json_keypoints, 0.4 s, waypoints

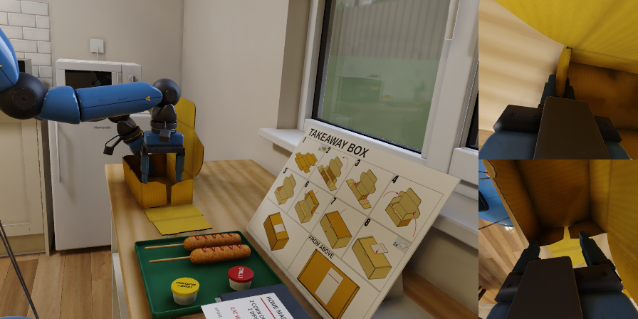R 555 -113 88, -2 -1 -100, 100 2 -2, 80. L 567 147 29, 47 4 -88, 9 -100 0, 15. Base. Camera 372 -1097 417, 37 89 -26, 93 -36 7
{"right": {"points": [557.8, -112.7, 208.0, 504.8, -114.6, 89.2, 605.3, -112.1, 86.8]}, "left": {"points": [510.6, 141.3, 134.9, 568.3, 129.5, 28.9, 565.2, 164.0, 29.0]}, "base": [0.0, 0.0, 0.000]}

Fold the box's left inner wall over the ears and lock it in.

{"right": {"points": [557.4, -113.0, 195.6, 507.2, -114.2, 75.7, 607.1, -112.0, 75.5]}, "left": {"points": [512.4, 141.5, 111.4, 569.7, 130.6, 5.3, 567.1, 162.1, 5.4]}}
